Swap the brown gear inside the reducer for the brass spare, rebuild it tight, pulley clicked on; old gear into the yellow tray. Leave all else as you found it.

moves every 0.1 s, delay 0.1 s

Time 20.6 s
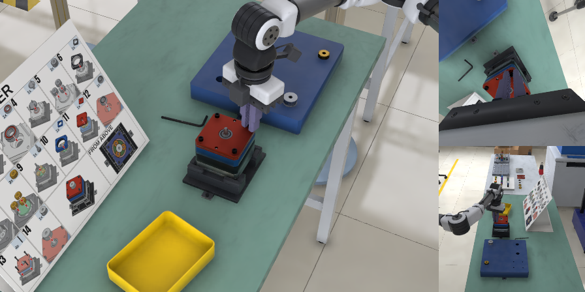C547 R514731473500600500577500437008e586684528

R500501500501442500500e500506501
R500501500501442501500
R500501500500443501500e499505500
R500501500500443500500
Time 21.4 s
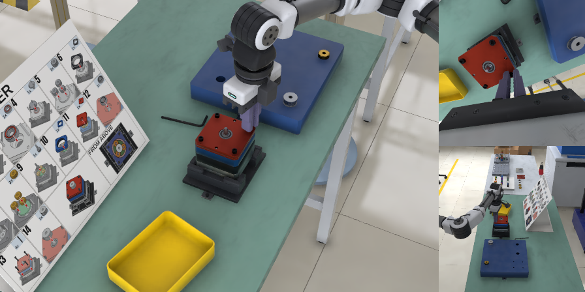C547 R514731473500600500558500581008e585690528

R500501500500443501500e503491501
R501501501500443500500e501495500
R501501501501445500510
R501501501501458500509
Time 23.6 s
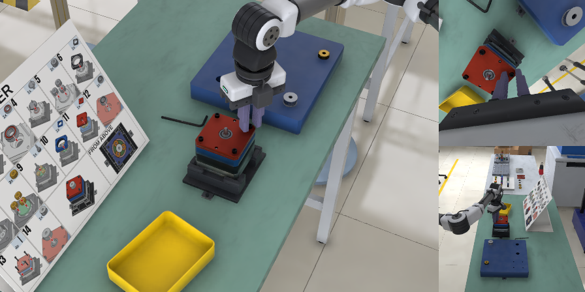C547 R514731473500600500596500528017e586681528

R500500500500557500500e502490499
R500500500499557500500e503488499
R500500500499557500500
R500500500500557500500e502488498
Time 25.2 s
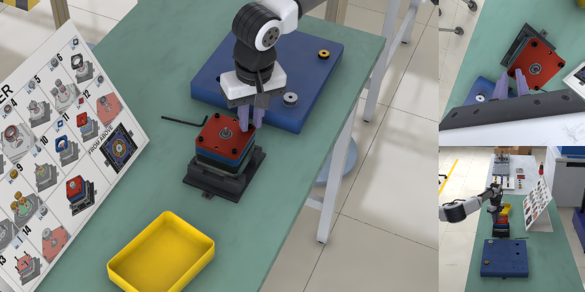C547 R514731473500600500403500475017e589668526

R500500500500555500483e503486496
R500500499500542500500
R500500500500524500500
R500500500500491500500
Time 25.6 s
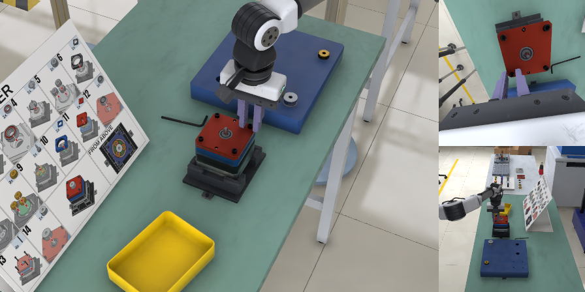C547 R514731473500600500413500550009e589664524

R500500501500461500500e499511504
R500500501500446500500
R500500501501443501500e498514504
R500500501501443501500
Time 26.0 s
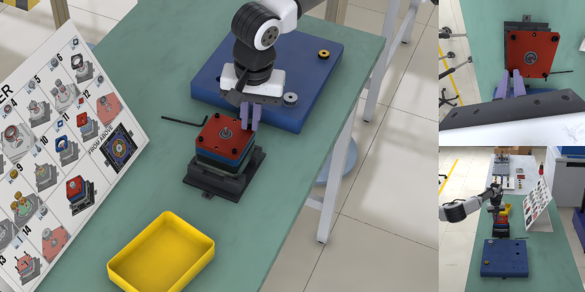C547 R514731473500600500400500499008e588670526

R500500501500443500500e498512503
R500500501500443500500
R500501501501443500500e498511502
R500501501501443501500
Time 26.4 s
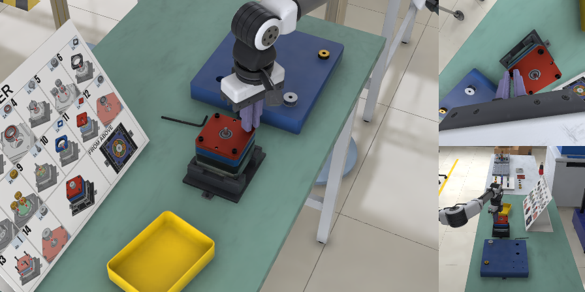C547 R514731473500600500425500434008e588674527

R500501501500443501500e499510502
R500501501500443500500
R500501500500443500500
R500501500500443500500e498510501
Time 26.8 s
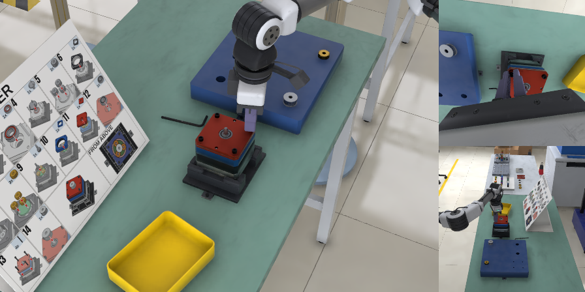C547 R514731473500600500497500400008e587678528

R500501500500443500500
R500501500500443501500e498508500
R500501500500442501500
R500501500500442501500e498508500
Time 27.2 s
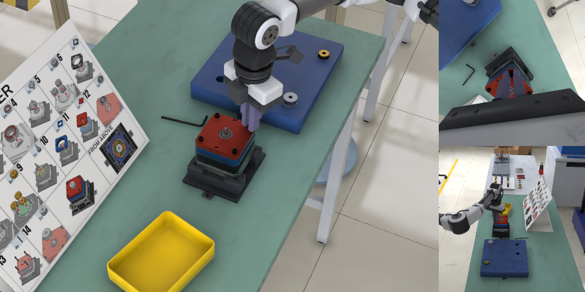C547 R514731473500600500578500437008e586684528

R500501500501443500500
R500501500501443501500e497506499
R500501500500443501500
R500501500500443500500e499506500
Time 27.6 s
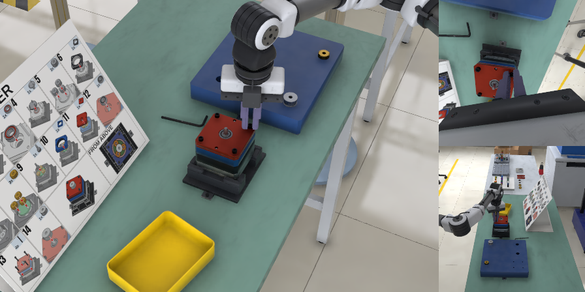C547 R514731473500600500600500504008e585686528

R500501500500443500500
R501501500500443500500e499506500
R501501500500443501500
R501501500500443501500e500500500
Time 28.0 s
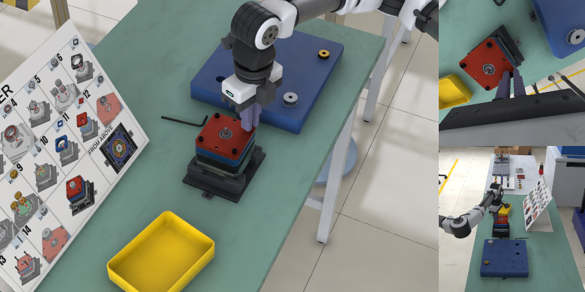C547 R514731473500600500566500575008e585689528

R501501500500442500500e502489500
R501501500500442500500e502490500
R501501500500445500510
R501501501501458500509e498503499
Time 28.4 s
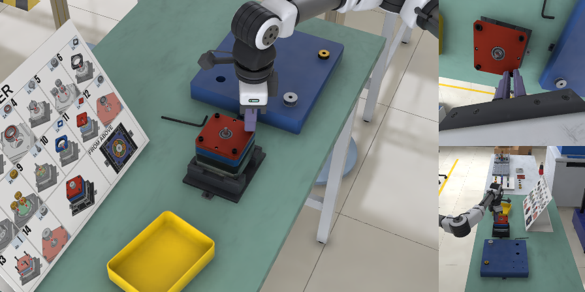C547 R514731473500600500480500598008e585688528

R501501501501473500500
R501501501500487500500
hold
R500501500
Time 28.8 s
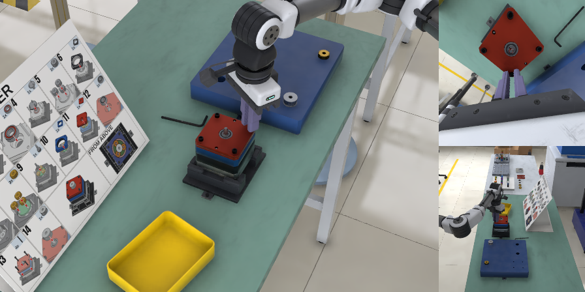C547 R514731473500600500448500585017e585688528

hold
hold
hold
R500500500500522500500e501495500
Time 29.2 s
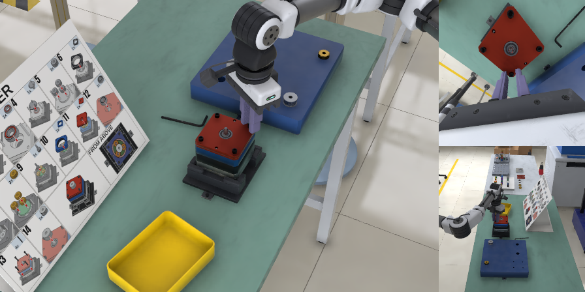C547 R514731473500600500448500585017e585688528

R500500500500545500500
R500500500500557500500e500492499
R500500500500557499500
R500500500500557499500e502490500
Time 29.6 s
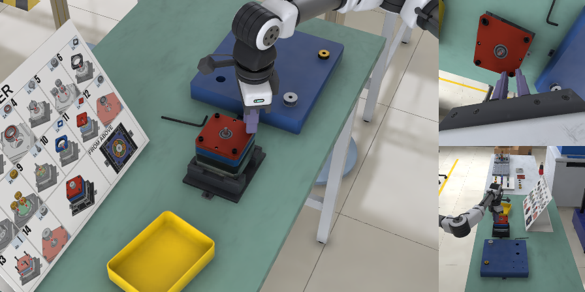C547 R514731473500600500506500600017e586686528

R500500500500557500500
R500499500500557500500e502492500
R500500500500557500500
R500500500500557500500e503490500
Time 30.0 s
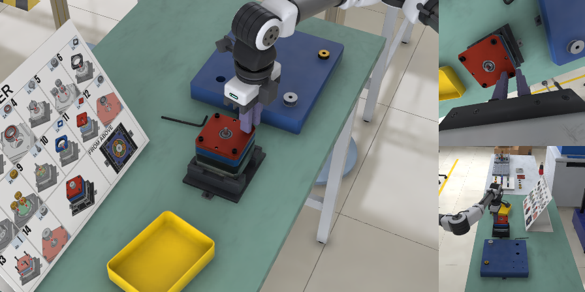C547 R514731473500600500577500564017e586683528

R500500500500557500500
R500499500499557500500e503487499
R500500500499557500500
R500500500500558499500e501489498
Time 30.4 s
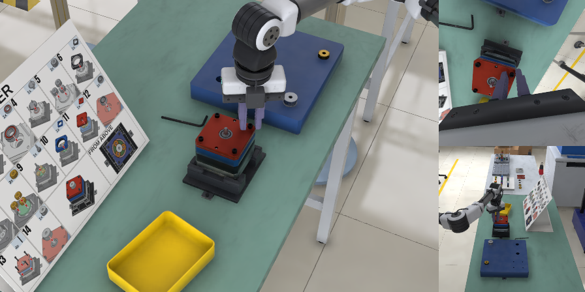C547 R514731473500600500600500498017e587679528

R500500500500558499500
R500500500500557500500e502488498
R500500500499557500500e503486498
R500500500499557500500
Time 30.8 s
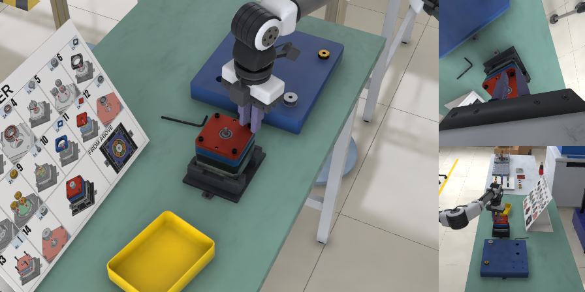C547 R514731473500600500566500425017e588675527

R500500500499557500500e502487497
R500500500500557500500
R500499500500557499500
R500500500499557499500e499500499
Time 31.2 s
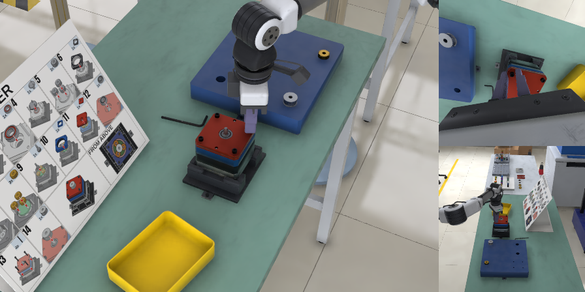C547 R514731473500600500481500402017e589668526

R500500500499557500500
R500500500500557500500
R500500500500557500500e499502500
R500500499500557500500
